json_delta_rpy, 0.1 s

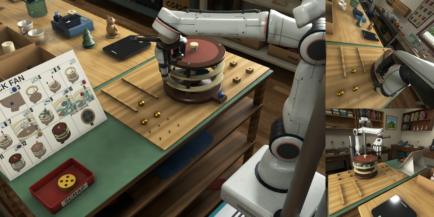R 530 101 197, 1 -1 -100, 70 -72 2, 36, tips 21 38 177, 34 95 178, 9 95 178, -14 57 94, -30 55 85. Base. Camera -240 860 883, 56 -54 -62, -71 -70 -3

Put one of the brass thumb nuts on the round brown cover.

{"arm": {"position": {"x": -1.3, "y": 9.1, "z": -24.0}, "rotation": {"roll": -0.2, "pitch": -0.4, "yaw": -0.9}}}
